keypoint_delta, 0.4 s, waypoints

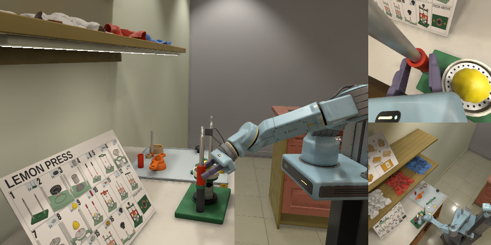R 57 343 853, -83 49 -26, -30 0 96, 34. Base. Camera 495, 0 22 98, 100 -1 0

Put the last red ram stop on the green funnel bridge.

R534474520501501500501501500
